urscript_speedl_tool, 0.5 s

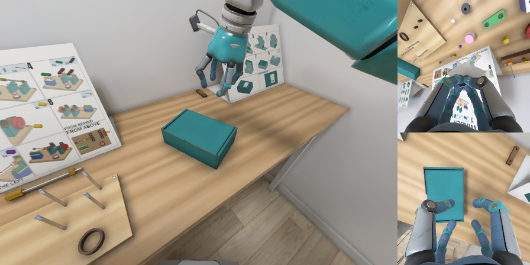R 46 162 356, -17 96 22, 96 11 24, 47, tips 0 -31 123, 30 0 123, 0 30 123, -30 0 123. L -548 143 44, 25 90 37, -65 44 -62, 1, tips 0 6 123, 6 0 123, 0 -8 121, -7 0 122. Base. Head 1 43. Camera 1169, 0 69 73, 100 0 0

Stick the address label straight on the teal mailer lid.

speedl(in_tool([0.000, 0.000, 0.000, 0.00, 0.00, 0.00]), a=5) # right
rq_move(159) # right
set_thumb([0.000, 0.000, 0.000]) # right
set_index([0.000, 0.000, 0.000]) # right
set_middle([0.000, 0.000, 0.000]) # right
set_ring([0.000, 0.000, 0.000]) # right
speedl(in_tool([0.068, -0.262, 0.121, -0.15, 0.52, 0.19]), a=5) # left
rq_move(255) # left
set_thumb([0.000, 0.000, 0.000]) # left
set_index([0.000, 0.000, 0.000]) # left
set_middle([-0.002, 0.000, 0.000]) # left
set_ring([0.000, 0.002, 0.000]) # left
set_base([0.000, 0.000, 0.000])
set_head([0.00, 0.00])
